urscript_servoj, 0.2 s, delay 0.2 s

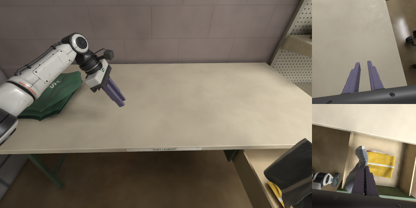R joints 84 95 -76 121 86 -89 23, 364 -455 966, 17 -7 -98, 4 -100 8, 3. L joints 77 19 -54 44 79 -90 -69, 648 145 939, 7 -41 -91, -100 -3 -7, 22. Torso joints 357. Base. Head 0 40. Camera 155 0 1336, 77 0 -64, 0 -100 0
servoj([1.4643, 1.6560, -1.3347, 2.1132, 1.5024, -1.5523, 0.4059]) # right
rq_move(249) # right
servoj([1.3401, 0.3281, -0.9438, 0.7732, 1.3873, -1.5644, -1.2032]) # left
rq_move(212) # left
set_torso([0.357])
set_base([0.000, 0.000, 0.0000])
set_head([-0.0005, 0.6966])

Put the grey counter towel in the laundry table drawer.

servoj([1.4422, 1.6753, -1.3536, 2.1159, 1.4922, -1.5119, 0.4096]) # right
rq_move(255) # right
set_head([-0.0005, 0.6938])
